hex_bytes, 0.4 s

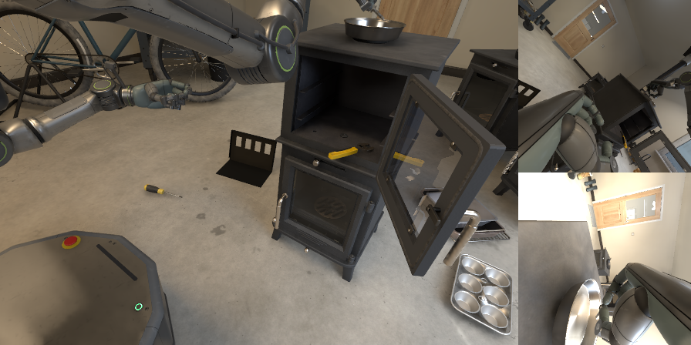R 290 77 810, 67 69 -28, 48 -12 87, 1, tips 21 41 128, 22 67 131, 8 54 75, -12 51 67, -26 49 61. L -219 319 808, 81 0 -59, -59 -1 -81, 19, tips 20 -30 128, 20 -82 130, 7 -51 88, -12 -48 78, -26 -47 71. Camera 921, 2 59 81, 100 -3 0

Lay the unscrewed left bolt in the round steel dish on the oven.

85380B84E80E7F6809FEB800800800800800800800800800800800800800800800800800800800800800D40800800800800800800800800800800800800800800800
